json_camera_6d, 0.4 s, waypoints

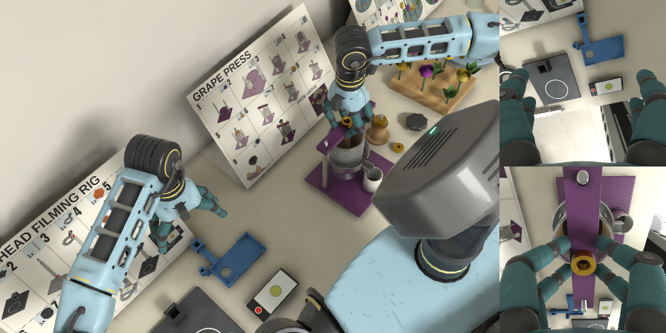R 223 -99 1031, 13 56 82, 71 52 -47, 23, tips 18 -19 130, 19 20 131, -19 21 130, -19 -19 130. L -119 110 871, 13 56 82, 85 -49 20, 112, tips 19 66 131, 19 -66 131, -19 -66 131, -19 66 131. Base. Camera 1014, -13 -55 -82
{"right": {"position": [0.223, -0.099, 1.031], "rotation": [0.691, -0.642, 0.333, 0.712, 0.520, -0.472], "gripper": 0.023, "thumb": [0.018, -0.019, 0.130], "index": [0.019, 0.020, 0.131], "middle": [-0.019, 0.021, 0.130], "ring": [-0.019, -0.019, 0.130]}, "left": {"position": [-0.119, 0.110, 0.871], "rotation": [-0.510, -0.672, 0.537, 0.850, -0.489, 0.196], "gripper": 0.112, "thumb": [0.019, 0.066, 0.131], "index": [0.019, -0.066, 0.131], "middle": [-0.019, -0.066, 0.131], "ring": [-0.019, 0.066, 0.131]}, "base": [0.000, 0.000, 0.000]}

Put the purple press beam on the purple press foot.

{"right": {"position": [0.223, -0.099, 1.031], "rotation": [0.691, -0.642, 0.333, 0.712, 0.521, -0.472], "gripper": 0.033, "thumb": [0.018, -0.025, 0.131], "index": [0.019, 0.026, 0.131], "middle": [-0.019, 0.026, 0.131], "ring": [-0.019, -0.025, 0.131]}, "left": {"position": [-0.119, 0.110, 0.871], "rotation": [-0.510, -0.672, 0.537, 0.850, -0.489, 0.196], "gripper": 0.112, "thumb": [0.019, 0.066, 0.131], "index": [0.019, -0.066, 0.131], "middle": [-0.019, -0.066, 0.131], "ring": [-0.019, 0.066, 0.131]}, "base": [0.000, 0.000, 0.000]}
